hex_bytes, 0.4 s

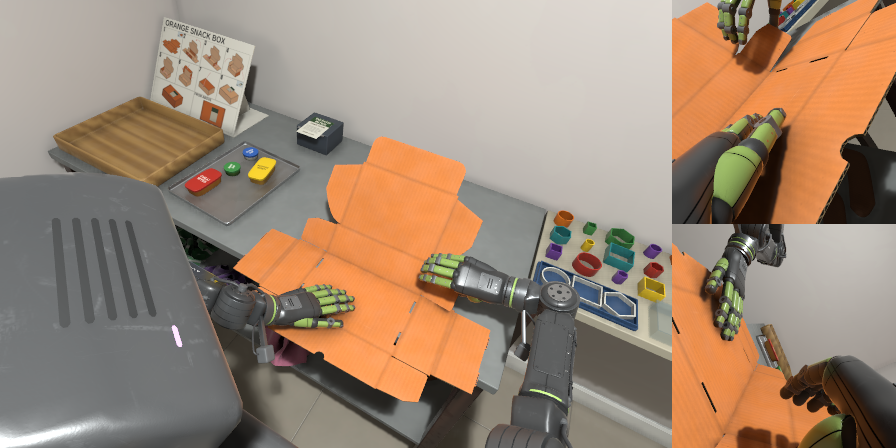R 267 661 492, -37 72 58, -86 -50 7, 74, tips 15 5 125, 21 93 126, 4 95 125, -13 96 122, -28 96 107. L -10 761 429, 24 97 10, -87 26 -42, 30, tips 56 -104 74, 27 -144 96, 5 -154 101, -18 -145 97, -40 -123 86. Base. Camera 1564, 4 70 71, 100 -6 0

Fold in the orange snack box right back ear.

97CA1C78880974497264A7F17587EC7FF8077EB8007D08008007DE8007FA7D18188067FF7FF800800800D878008008007F4809808800800800800800800800800800800800800
